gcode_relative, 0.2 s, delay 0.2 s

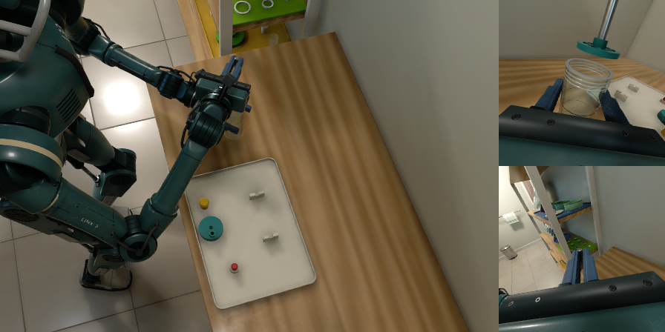R 482 73 331, 31 93 -17, 95 -32 -1, 7. L 499 67 90, 89 -44 -9, -44 -90 0, 64. Base. Camera 453 -699 1404, 5 43 -90, 100 -2 4

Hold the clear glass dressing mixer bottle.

T1 G91 G1 X0.0 Y0.0 Z0.0 A0.0 B0.0 C0.0 S0.3
T2 G91 G1 X-0.9 Y2.3 Z-0.9 A0.0 B0.0 C0.0 S25.0
